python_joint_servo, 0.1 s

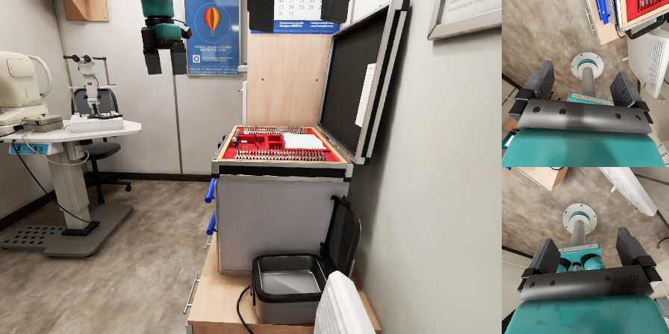R joints -22 18 96 -19 75 29, 550 -191 1193, 0 0 -100, 0 -100 0, 94. L joints -11 24 90 -23 67 28, 629 278 1137, 7 1 -100, 16 -99 0, 94. Camera 268 -407 1127, 66 67 -33, 71 -70 1
right.servo_j([-0.389, 0.306, 1.678, -0.335, 1.310, 0.501])
right.gripper.move(0.094)
left.servo_j([-0.185, 0.421, 1.576, -0.399, 1.173, 0.496])
left.gripper.move(0.094)

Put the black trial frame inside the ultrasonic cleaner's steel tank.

right.servo_j([-0.389, 0.306, 1.677, -0.335, 1.310, 0.501])
left.servo_j([-0.162, 0.507, 1.517, -0.446, 1.100, 0.609])
